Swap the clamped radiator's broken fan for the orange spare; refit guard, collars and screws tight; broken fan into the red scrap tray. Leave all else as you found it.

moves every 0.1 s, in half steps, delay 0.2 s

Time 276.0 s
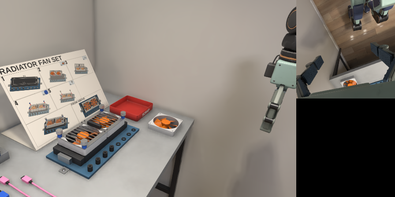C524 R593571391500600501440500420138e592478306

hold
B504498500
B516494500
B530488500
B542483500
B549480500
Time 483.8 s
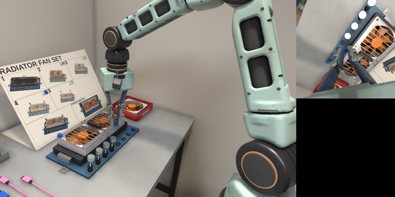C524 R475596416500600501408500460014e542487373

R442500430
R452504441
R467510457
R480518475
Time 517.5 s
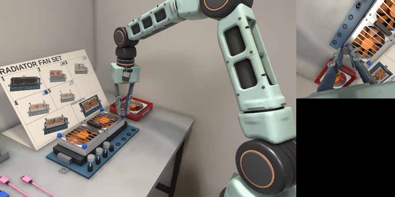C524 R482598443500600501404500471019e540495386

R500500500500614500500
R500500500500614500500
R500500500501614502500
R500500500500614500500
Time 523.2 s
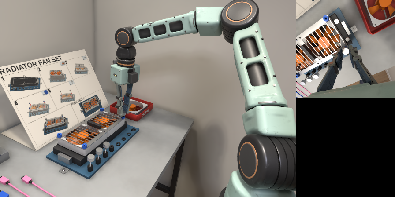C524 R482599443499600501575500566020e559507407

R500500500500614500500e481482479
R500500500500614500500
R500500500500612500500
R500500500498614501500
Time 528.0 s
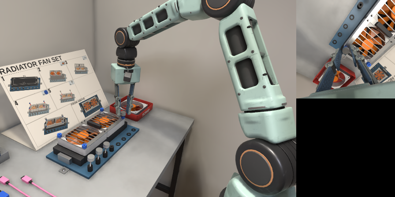C524 R482599443499600501414500448029e541495387

R500502500500388500500
R500500500500386500500
R500498500500388500500e524510523
R500500500500386500500
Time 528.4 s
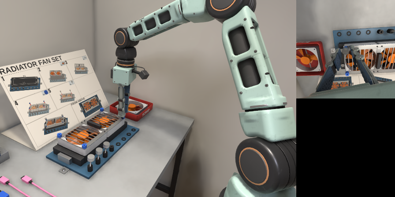C524 R482599443500600501484501401029e545496391

R501500502500386500500
R500500500500388500500
R500502500500388500500
R500500500500386500500e524516525
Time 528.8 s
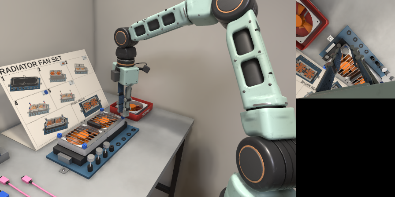C524 R482599443500600501565501424029e550499396

R500500500500386500500
R500500500500388500500
R500502500500388500500
R500502500500386500500
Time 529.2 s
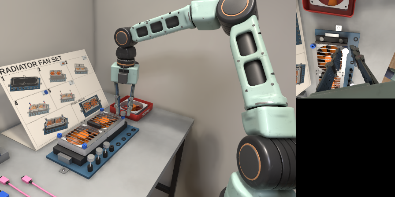C524 R482599443500600501600500500029e554502401

R500500500500388500500e524526529
R500500500500394500500
R500500500500436500500
R499500498500478500500
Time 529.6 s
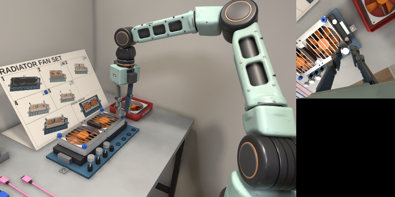C524 R482599443500600501565499576029e559507407

hold
hold
R501500502500510500483
R500500500500524500500
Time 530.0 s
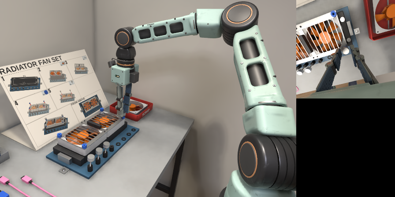C524 R482599443500600501549499587029e560509409

R500500500500558500500
R500500500500594500500
R500500500500610500500
R500500500500614500500
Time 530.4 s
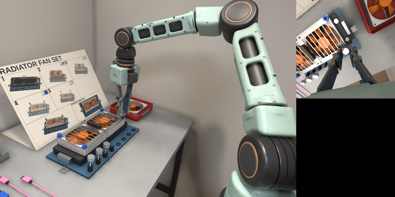C524 R482599443500600501575499566020e559507407

R500500500500614500492e483482477
R500500500500612500500
R500500500500614500500
R500500500500614500500
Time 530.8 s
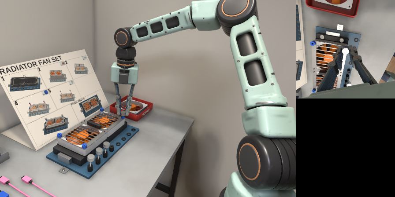C524 R482599443500600501599500487019e555502402

R500500500500614500500
R500500500500612500500
R500500500500612500500
R500500500500614500500e483492483
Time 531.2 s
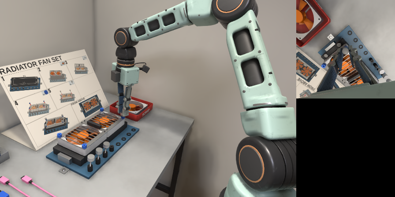C524 R482599443500600501554501416019e550499396

R500500500500612500500
R500500500500614500500
R500500500500614500500
R500500500500614500500
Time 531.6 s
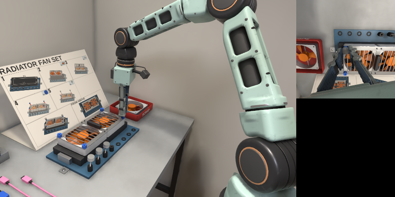C524 R482599443499600501471501404019e546497392

R500500500500612500500
R500500500498612501500
R500500500498612501500e487498488
R500500500500612500500
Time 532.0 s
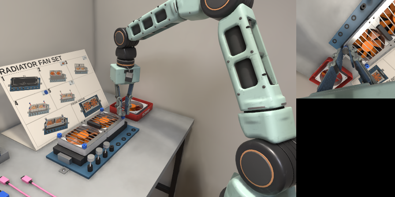C524 R482599443500600501408500461019e541495387

R500500500500614500500
R500500500500614500500
R500500500500614500500
R500500500500612500500
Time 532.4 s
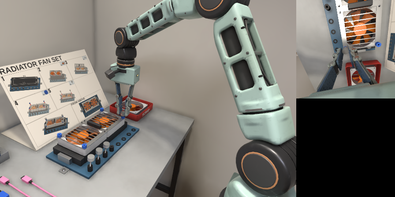C524 R482599443500600501410500544019e537495384

R500500500500614500500
R500500500500614500500e487500488
R500500500500612500500
R500500500500612500500
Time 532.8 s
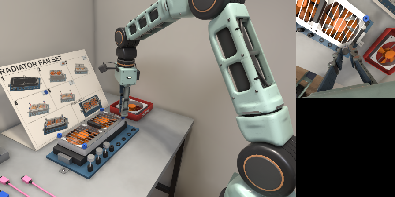C524 R482599443499600501476499597019e533494380

R500500500500614500500
R500500500500606500500
R500500500500566500500
hold
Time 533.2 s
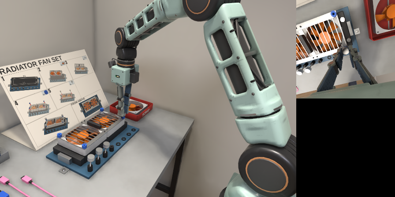C524 R482599443500600501557500582019e529495377

R500500500500504500500
hold
R500500500500500500510
R500500500500492500500
